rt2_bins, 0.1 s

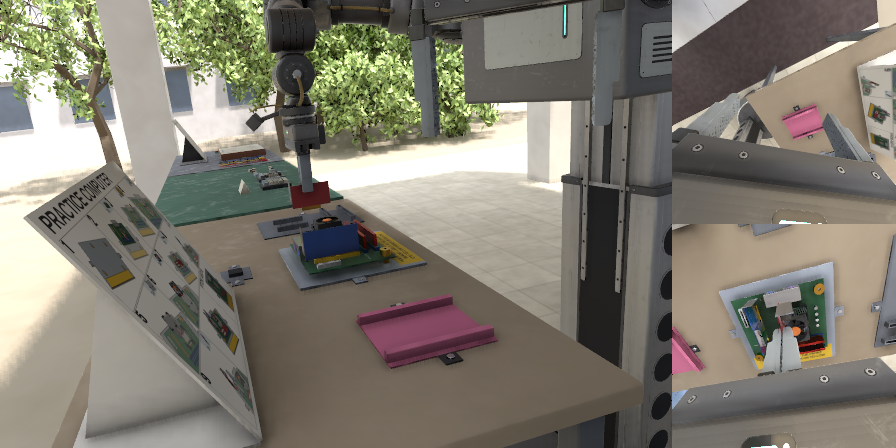R 475 -229 161, 0 -1 -100, -14 -99 1, 0. L 511 370 302, 0 0 -100, 69 -73 0, 110. Base. Camera 779 663 334, -36 -90 -26, -91 40 -11

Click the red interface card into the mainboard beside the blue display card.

0 130 146 128 128 128 128 255 128 128 128 128 128 128 0 128 128 128
